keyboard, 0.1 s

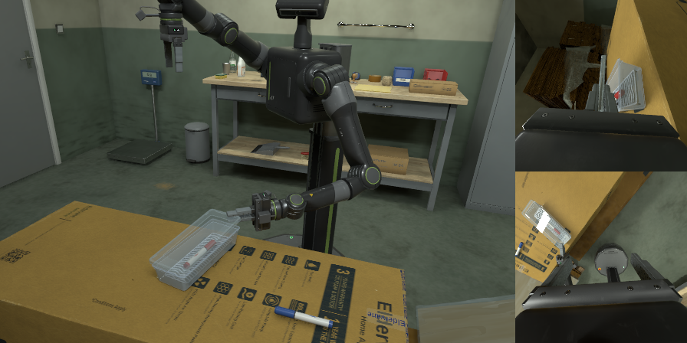R -258 146 1194, 0 100 0, -44 0 90, 110. L -68 564 988, -96 4 -29, 3 100 4, 8. Camera 1388, 1 39 92, 100 -2 0

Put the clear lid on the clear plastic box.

L> f2 x8
